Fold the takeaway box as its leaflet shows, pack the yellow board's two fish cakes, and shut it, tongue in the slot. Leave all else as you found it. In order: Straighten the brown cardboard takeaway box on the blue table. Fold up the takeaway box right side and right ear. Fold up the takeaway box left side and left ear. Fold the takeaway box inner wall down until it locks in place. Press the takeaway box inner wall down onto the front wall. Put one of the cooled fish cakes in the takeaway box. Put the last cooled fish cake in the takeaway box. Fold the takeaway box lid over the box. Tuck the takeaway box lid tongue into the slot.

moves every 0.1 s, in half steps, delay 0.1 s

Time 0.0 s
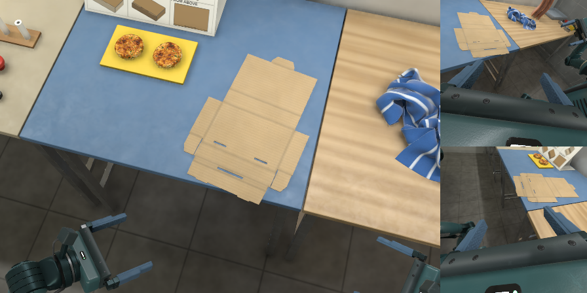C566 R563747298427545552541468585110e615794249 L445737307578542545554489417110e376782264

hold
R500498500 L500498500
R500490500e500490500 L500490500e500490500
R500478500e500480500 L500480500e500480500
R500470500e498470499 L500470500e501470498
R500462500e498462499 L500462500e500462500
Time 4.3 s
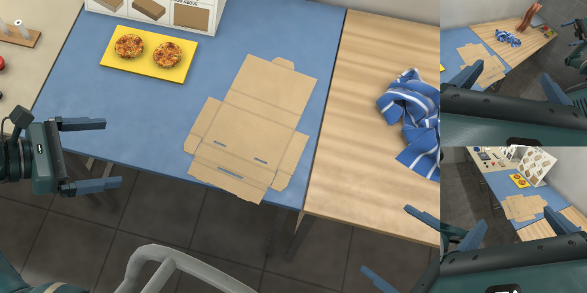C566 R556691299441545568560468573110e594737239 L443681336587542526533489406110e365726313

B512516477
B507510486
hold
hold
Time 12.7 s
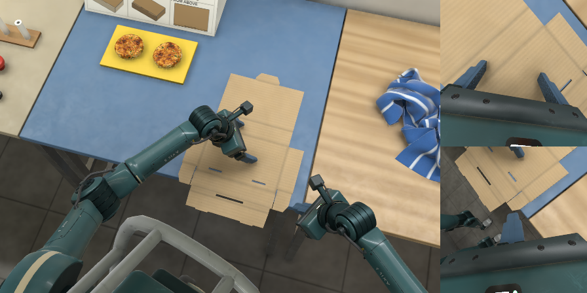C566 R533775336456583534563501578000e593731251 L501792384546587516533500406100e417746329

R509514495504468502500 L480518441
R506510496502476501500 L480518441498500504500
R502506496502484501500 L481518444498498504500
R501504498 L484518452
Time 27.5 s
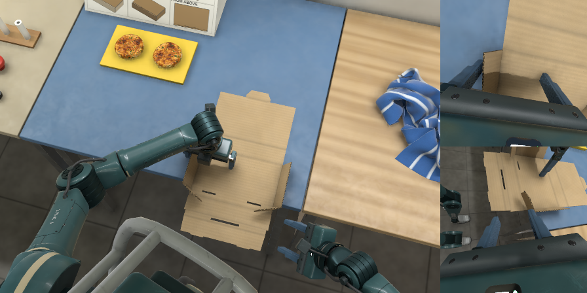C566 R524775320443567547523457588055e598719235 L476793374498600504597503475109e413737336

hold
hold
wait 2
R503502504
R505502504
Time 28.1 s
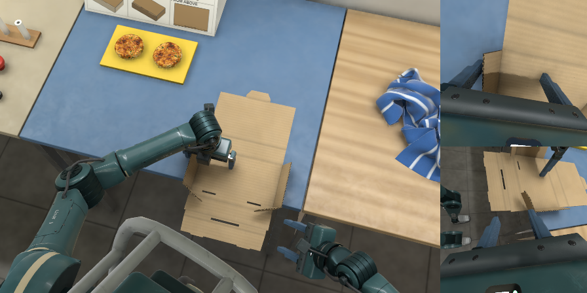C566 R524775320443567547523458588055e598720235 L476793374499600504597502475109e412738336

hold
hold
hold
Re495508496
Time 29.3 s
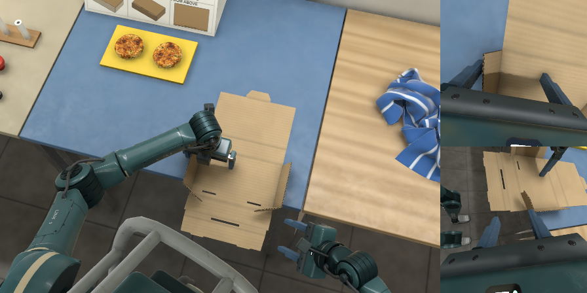C566 R525775320443567547523458588055e589736227 L476793374499600504597502475109e412738336

Re453558482
Re456550485
hold
hold
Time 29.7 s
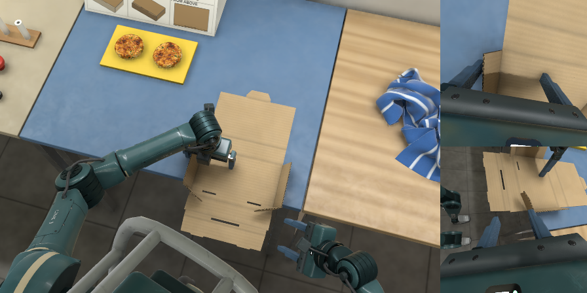C566 R525775320443568547523458588055e581745224 L476793374499600504597502475110e412737336

hold
R500508500509498500500
R498516495520494501500
R494526490528492502500e483502454
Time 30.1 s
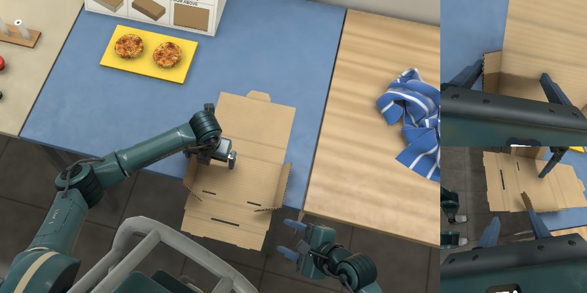C566 R524777319442564551521452585055e580745221 L476793374499600504597502475110e412737335

R491530491536490504500e476504453
R487530494538490503500
R487528498539490501500
R486526502539490501500
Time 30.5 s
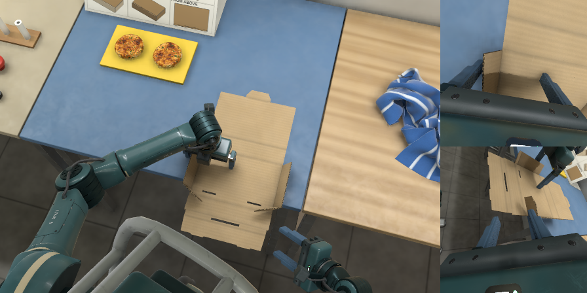C566 R521783318436546562516430569055e575746212 L476793374499600504597502475110e412738336

R482526505539490501500
R475530510530492502500
R467534517520494501500
R460534527
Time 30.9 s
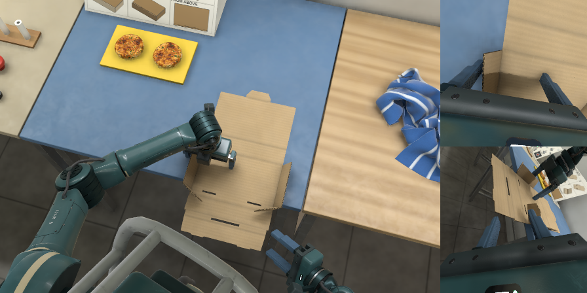C566 R516790319432530567514416552055e563755211 L476793374499600504597502475110e412738336

R459530533503498499500
R467522531
R477514524500500500460
R488502514498500499460
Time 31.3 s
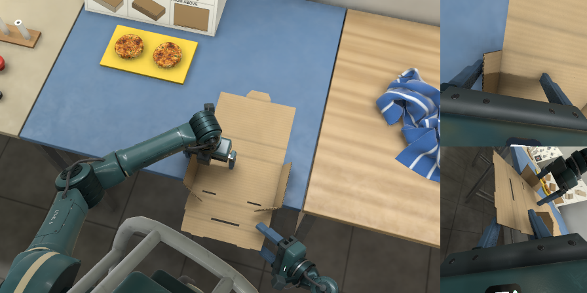C566 R508794325432529567513415551051e558760217 L476793374499600504597502475110e412738336

R498490508498500499460
R504484506500500500460
R503484508500500500467
R503484508
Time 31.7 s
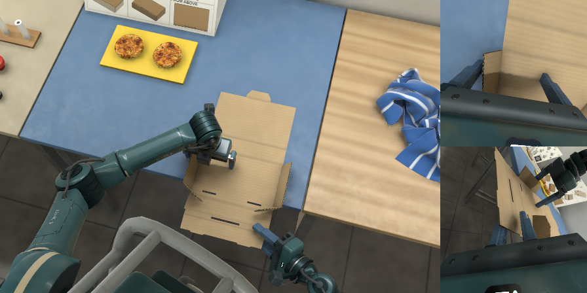C566 R508791327432530567513415551016e560760218 L476793374499600504597502475110e412738336

R503484508
R503484508
R502486505497500501500
R502492505489500504500
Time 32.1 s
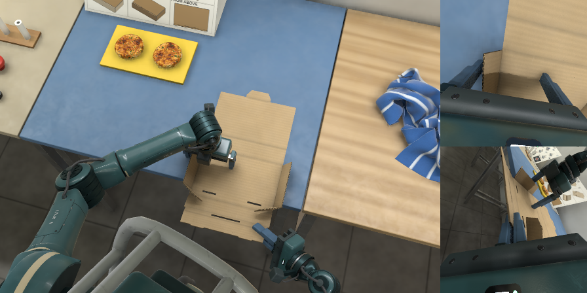C566 R508788328432530566513415552003e562759219 L476793374499600504597502475110e412738336

R501496503481500506500
R501498503469500509500e519494520
R501500503459500511500
R501502503456500512500
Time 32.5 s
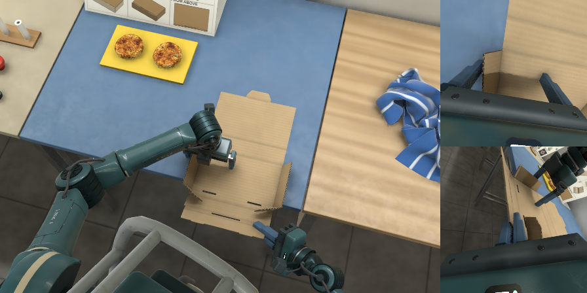C566 R508787328430540559517429568002e566758224 L476793374499600504597502475110e412737336

R501504503454500513500
R501504503454498513500
R502504505454498513500
R502506505454500513500
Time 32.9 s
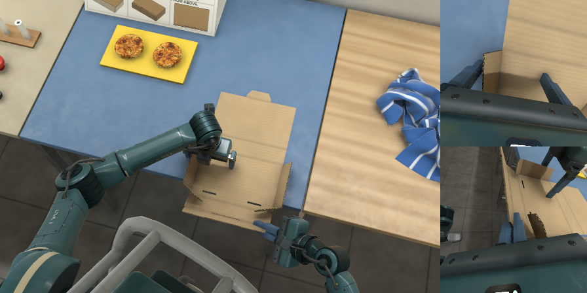C566 R508787329426553541523462590003e570757233 L476793374499600504597502475110e412737335

R502506505454500513500
R502504505454500513500
R503504508455500514500
R503506508455500514500
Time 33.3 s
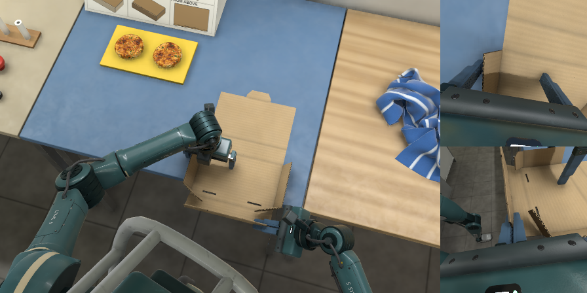C566 R509788329421557524525493597003e572756244 L477793374499600504597502475110e412738335

R503506508456500512500
R503506508456500512500
R503508508456500512500
R503508508456502512500
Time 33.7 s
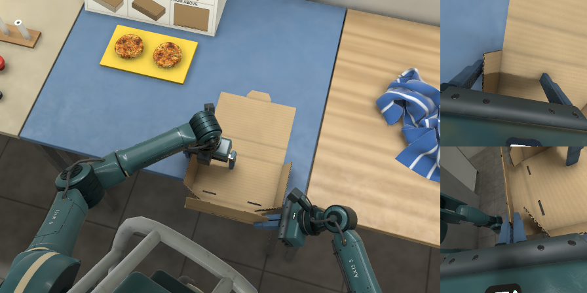C566 R509788330416554505524528593002e570756255 L477793374499600504597502475110e412738335

R505508509458502513500e482504540
R503508508466502510500e481504533
R503506508477502506500
R504506506487502505500
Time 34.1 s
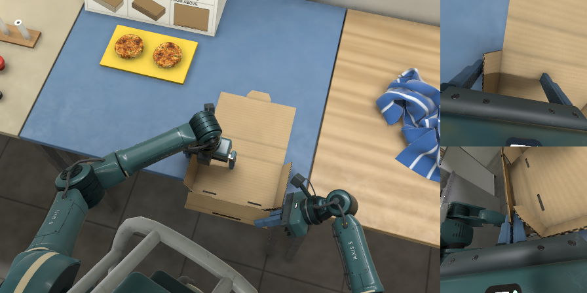C566 R509789331413548491521554582002e567756262 L477793374499600504597502475110e412737335

hold
hold
R502506505502502501515
R502506505502502501510
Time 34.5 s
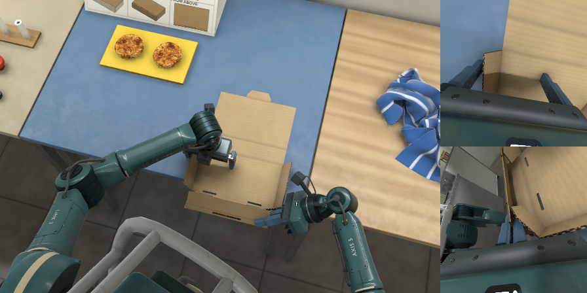C566 R509789331412547491521555581003e567756263 L477793374499600504597502475110e412737335

hold
hold
R505504507
R522496509
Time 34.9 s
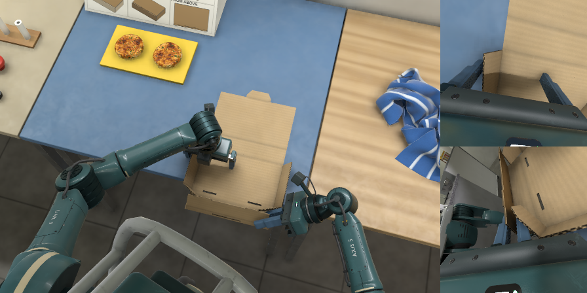C566 R509789331412547491521555581012e567756262 L477793374499600504597502475110e412737335

R544484510
R557476510500500500497
R559474507504500500540
R539482493526502493540
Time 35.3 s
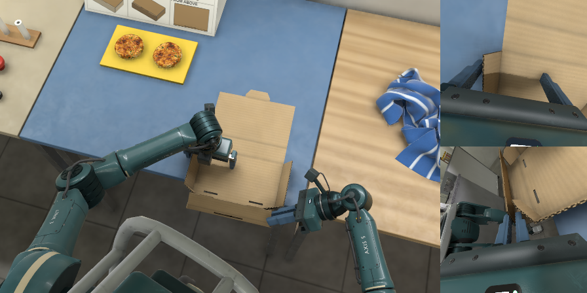C566 R520784332412547491521554582012e572753262 L477793374500600504597501475110e413738335

R514496476547502485540
R503502470555500483540
R502502477557500483540e514500418
R502502483554500484539
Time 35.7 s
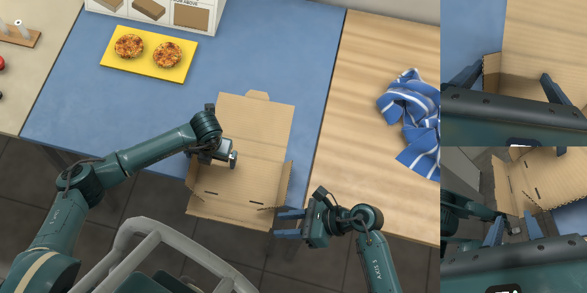C566 R522783326419557513526515595048e577752245 L477793374500600504597501475110e413738335

R500502487554500484500
R499502493557500483500
R497500496557502483500
R496500500554502484500
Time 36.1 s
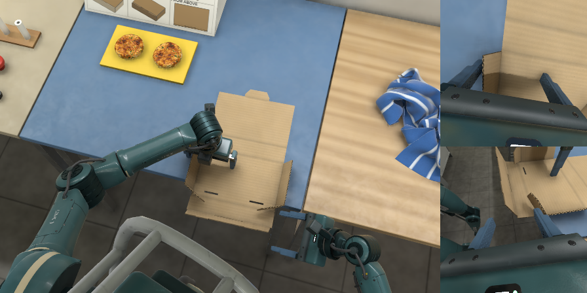C566 R521783324427557538525470592078e577751230 L477793374500600504597501475110e413738335

R491500505554500484500
R487498509555500483500
R486496511554502484500e459518456
R488498512545502486500
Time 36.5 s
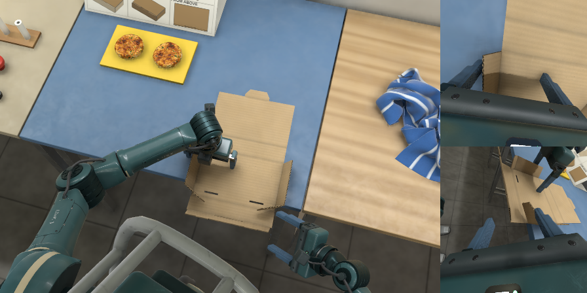C566 R519782325434544561519432571078e571753219 L477793374500600504597501475110e413738335

R488498510531500491500
R492500507516500495500
hold
hold
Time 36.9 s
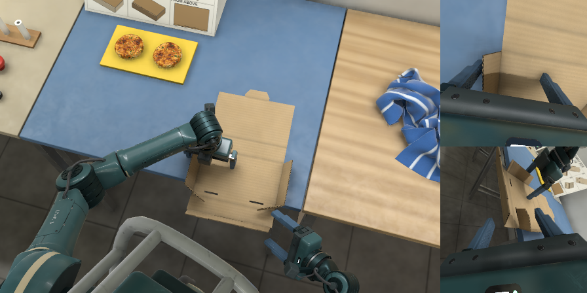C566 R517782326436538567515421559078e567755217 L477793374500600504597501475110e413738335

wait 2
R492506512499498502500
R483514525
R474522539500498500500
R467524544500496500500
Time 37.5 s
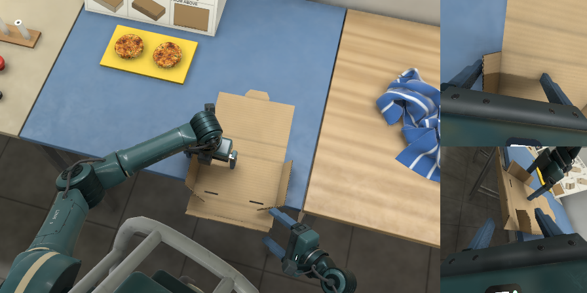C566 R515784330435538566515421560078e565758222 L477793374500600504597501475110e413738335

R467524544500496500500
R473520538
R485500522
R496482507
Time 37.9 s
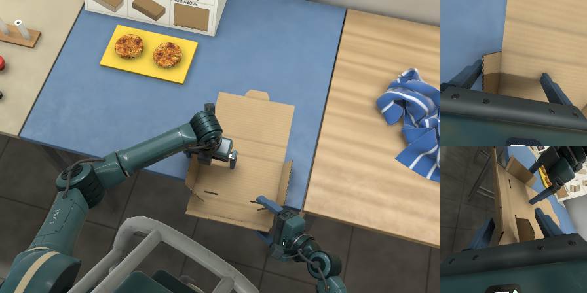C566 R508788338434538565514421560078e561763230 L477793374500600504597501475110e413738335

R501476503501498498500
R504476506503498499500
R503474513
R504476515503502499500
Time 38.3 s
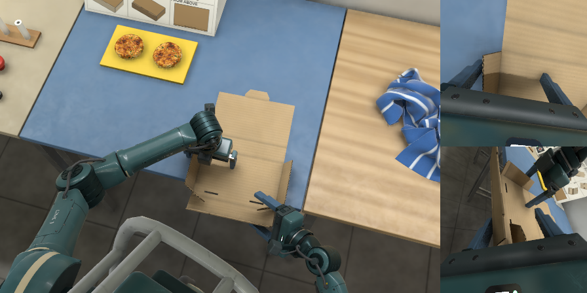C566 R508783339434538565513421559079e562762231 L477793374500600504597501475110e413738335

R505478518
R504482520504502500500
R505482522507502499500
R501484525507504499500
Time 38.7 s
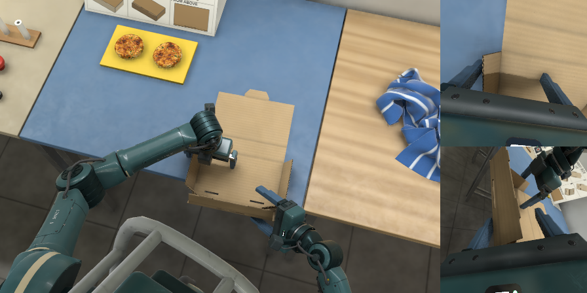C566 R509780341434538566512420558079e563762233 L477793374500600505597502476110e413738335

R501490525505504498500
R499494524505504498500
R500496522
R501500516504502500475 L491524496499500511474
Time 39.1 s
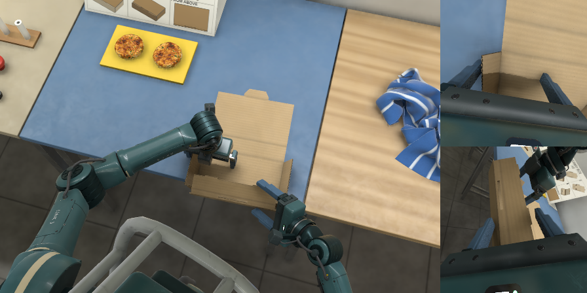C566 R509778345437537568511418556079e562763236 L477793375500600505597502476110e413738335

R499502511 L496524494
R499504506 L501524494
R500506504502502501500 L502526492
R501506503 L499524493
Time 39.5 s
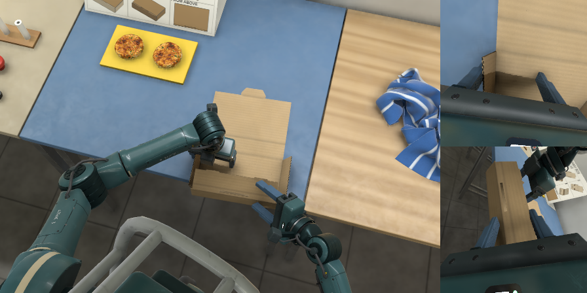C566 R509778346437537568512417555054e562763236 L480793374499600505597502476085e415738336

L496526494500502509500
R500504504
hold
hold
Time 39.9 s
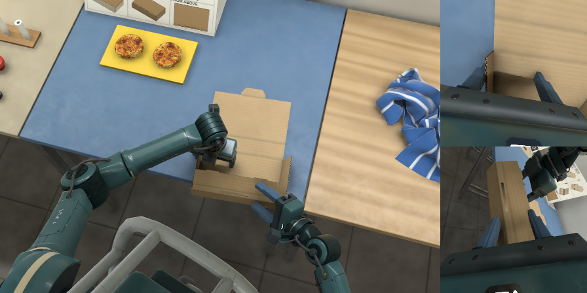C566 R509779345437536568512417555054e561763236 L480793374499600505597502476084e415737336

R499504506493500501505
R496506509484502501500
R493508510479502498500e489508523
R491508509476502499496
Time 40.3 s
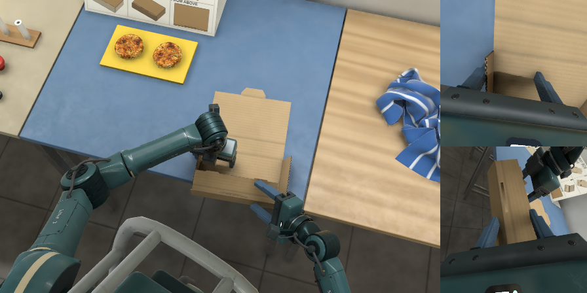C566 R508779346437543565512423563059e560764239 L480793374499600505597502476084e415737336

R491510509475502501500
R491512509476502499500
R491514509474504498500
R491514509473506496500
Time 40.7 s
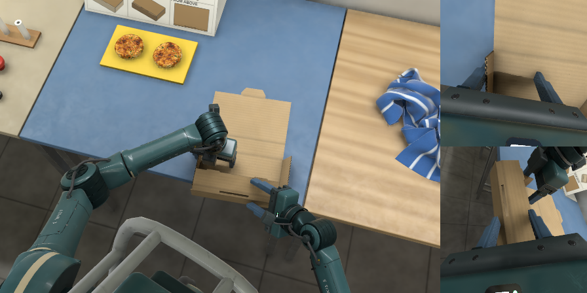C566 R505780348439555557514437577056e559764245 L480793374499600505597502476084e415737336

R492516507472506493500
R492516507472506493503
R495518506470506494500
R495520506467506495497
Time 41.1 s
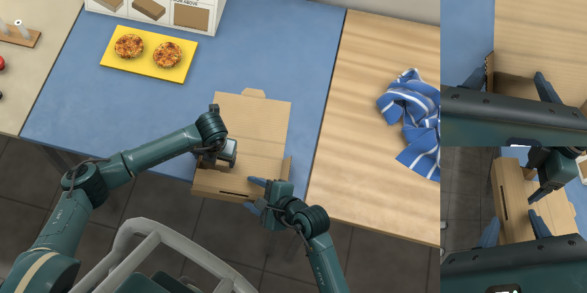C566 R504781348443566549515450585059e558764253 L480793374499600505597502476084e415737336

R497520505467506495500
R497520505468504493494
R496524503466502492500
R496528503463502493496
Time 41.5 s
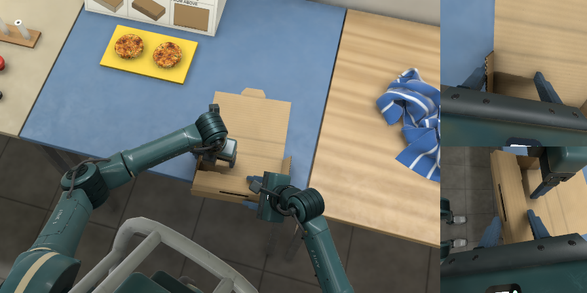C566 R504783349448578535517469594052e556762263 L480793374499600505597502476084e415737336

R499528502461502492500e480490550
R502528501462502490496
R501530498464502491500
R502532496468502493492
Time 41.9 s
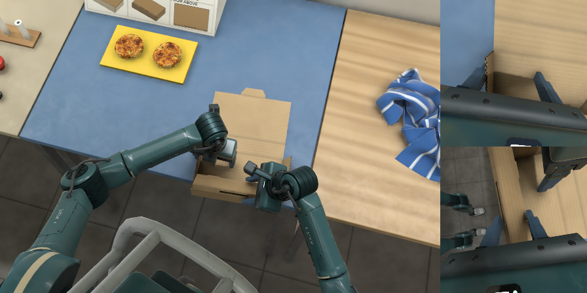C566 R503786350452587514518494598046e553759274 L480793374499600505597502476084e415737336

R501538494471500495500
R500544491474498494490
R500544487483500494500
R500542482494500495490 L496526494
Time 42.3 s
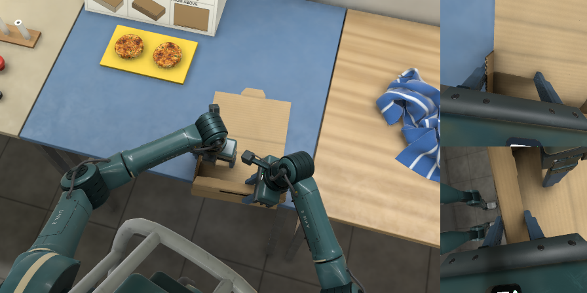C566 R503787349454589502518507598040e551757280 L480793374499600506597502476084e415737336

R500538478503500495490
R498536472507500495490
R497534474503498495500
hold
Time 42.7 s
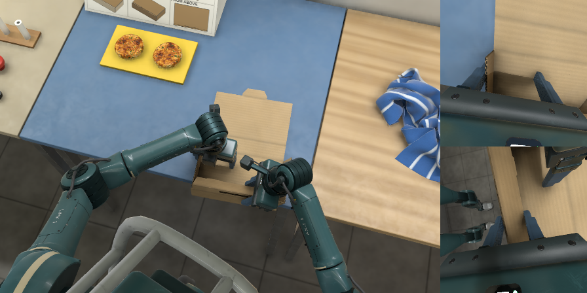C566 R503787348455589509520500598039e552759276 L480793373499600505597502475084e415738336

hold
hold
R498530481
hold
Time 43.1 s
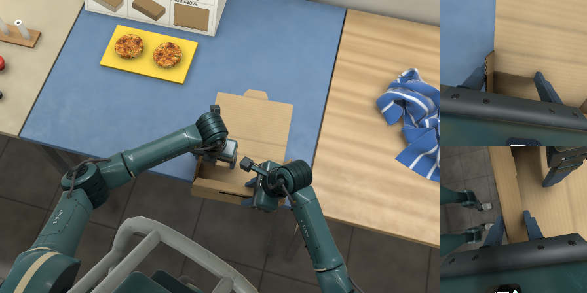C566 R503788348455589509520500598038e552759275 L480793373499600504597502475084e415737336

hold
R499528484491496496514
R499526488488494497500
R504520497487496498494
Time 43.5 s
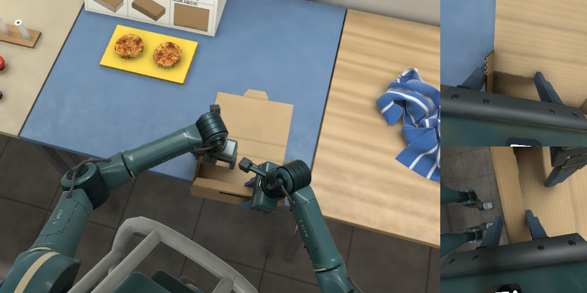C566 R502790347456590505518504598052e552759276 L480793373499600504597502475084e415738336

R505508503488498501500
R503500508491500500500
R505500513493500501500
R504502511
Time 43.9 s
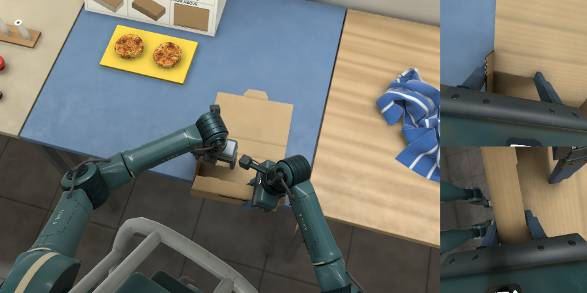C566 R503790347455589499518510598045e551757279 L480793373499600504597502475084e416738336

R503508508500500500495
R502512505
R502516505
hold
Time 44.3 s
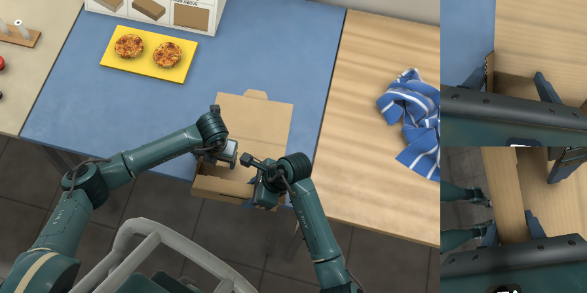C566 R503790348455589498517511598045e551757280 L480793373499600505597502475084e416737336

R501516503500500500490
R500514500503500499500e495510488
R500514496505500498500
R500512491510500498500
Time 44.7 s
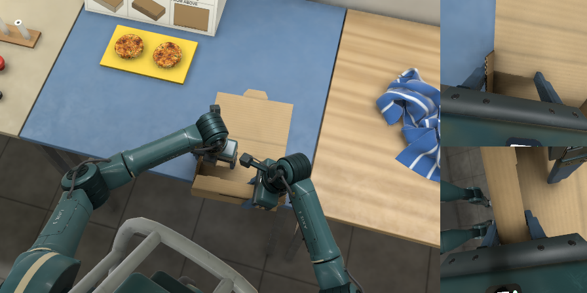C566 R503790347456590500518509598044e550758278 L480793373499600505597502475084e416738336

R498508490514500498500
R498508495
R500508500504500500500
hold
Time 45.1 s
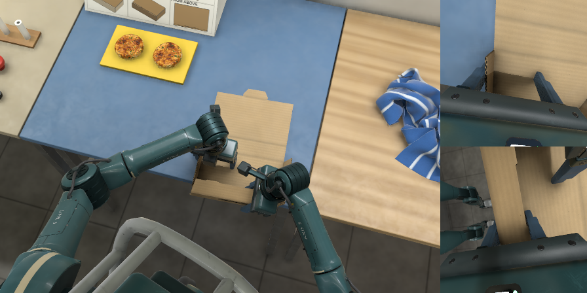C566 R503790345457590506518502598044e552760275 L480793373499600505597502475084e415738336

hold
hold
R503504508502500501514
R508500515507502499519
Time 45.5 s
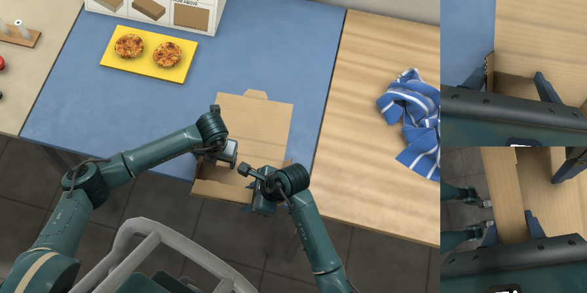C566 R503790346457590508518500598053e552760274 L480793373499600504597502475084e416738336

R518494518513506500500
R527490518516510499518
R532488516516512499500
R533488514516514499517
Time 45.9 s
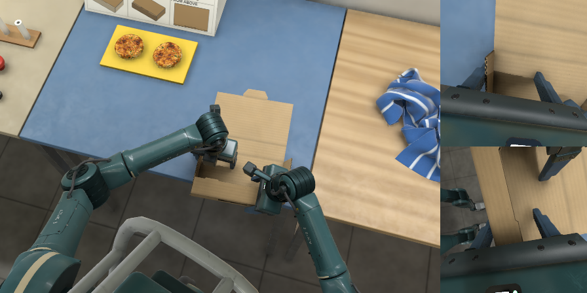C566 R508788349459589520524490596075e555760271 L480793374499600504597502475084e415738336

R531486513517514497500
R531486513517512497517
R532484511517512497500e510506471
R532484507514514498510
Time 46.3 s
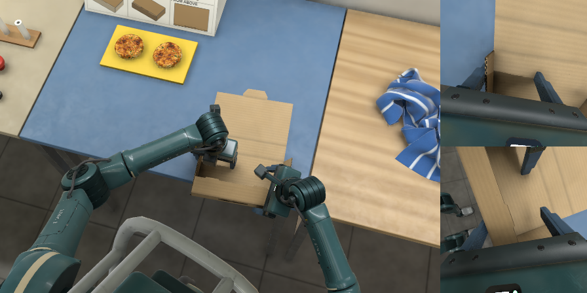C566 R515784351464586535534477591102e558761265 L480793374499600505597502475084e416738336

R532490502509524500500
R532498498504532502500
R531502495503536504500
R529504494502538505500
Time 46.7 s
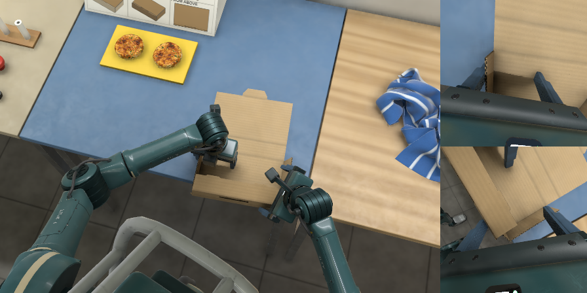C566 R521783350472584547553473580109e559762258 L480793374499600505597502476084e416738336

R524510496490536511500
R518514500480532517500e478510505
R511518505473518523500e481504520
R505520507474506525500
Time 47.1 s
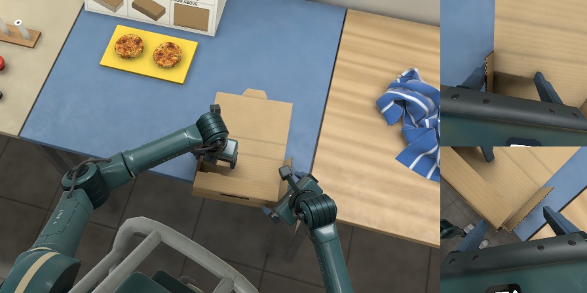C566 R525785349472586542571490569109e555764257 L480793374499600505597502476084e416738336

R503512508483502516500
hold
R500502504
hold
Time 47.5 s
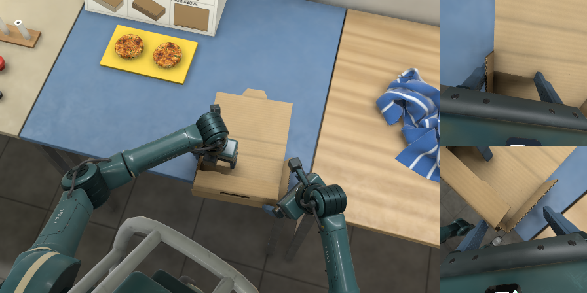C566 R525787349466587536572500569109e555764260 L480793374499600505597502476084e416737336

R500502504500498500500
R496502507500488500500
R492502512500478500500
R489504513500472500500
R487504514500468500500
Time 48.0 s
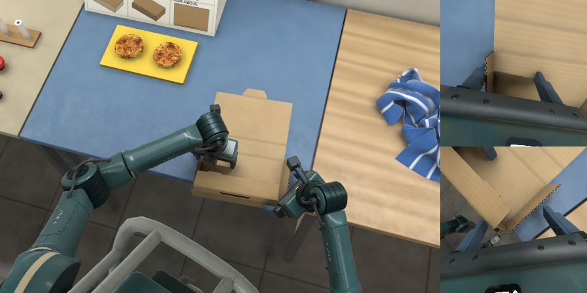C566 R524786350462587532564500577109e557762264 L480793374499600505597502476084e416737336

R488504512500472500500
R491502509500480500500
R495502506500490500500
hold
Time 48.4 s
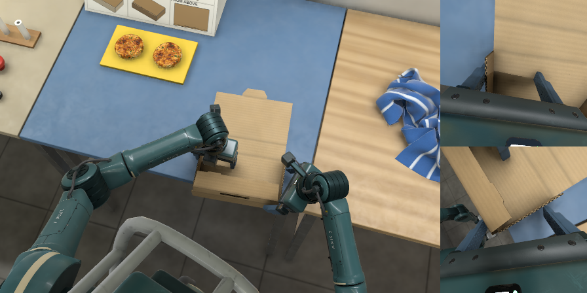C566 R522787352457587524549500587109e558760268 L480793374499600505597502476084e416737336

hold
R497498501490498506500
R496492498479498512500
R498488504475498515500e490488538
